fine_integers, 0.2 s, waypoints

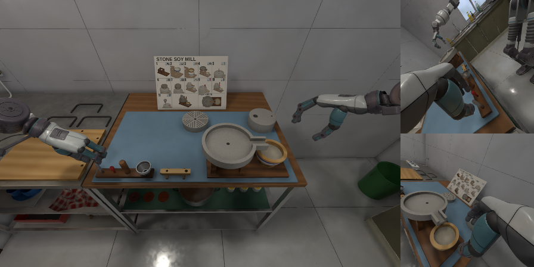R 632 -384 224, -1 29 -96, 87 48 14, 68, tips 21 14 153, 30 102 155, 6 102 155. L 566 409 119, 13 -13 -98, 8 99 -12, 35, tips 22 -30 153, 30 -85 154, 5 -86 154. Base. Head 0 46. Camera 201 0 634, 70 0 -72, 0 -100 0
63159,-38393,22386,-14875,-25684,-3693,6794,2144,1396,15324,3020,10233,15505,605,10227,15466,56598,40886,11946,1135,30003,-1864,3496,2184,-3015,15305,2985,-8548,15421,545,-8553,15441,0,0,0,4,8012

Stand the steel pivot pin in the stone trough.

63147,-38387,22403,-14875,-25686,-3694,6812,2144,1397,15351,3015,10292,15504,606,10219,15469,56546,40737,10996,1133,30003,-1865,3491,2176,-2987,15303,2988,-8545,15423,542,-8558,15437,-6,9,0,-4,8007
